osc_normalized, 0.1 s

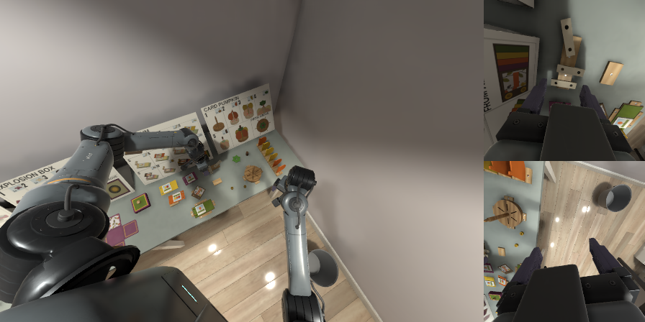R 463 5 226, 0 0 -100, 0 -100 0, 94. L 377 448 44, 0 0 -100, -41 -91 0, 66. Base. Camera 209 38 923, 35 27 -90, 62 -79 0

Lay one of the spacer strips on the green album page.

[0.000, 0.000, 0.000, 0.000, 0.000, 0.000, -1.00, 0.001, 0.004, -0.034, 0.000, 0.000, 0.000, -0.41, 0.000, 0.000, 0.000]
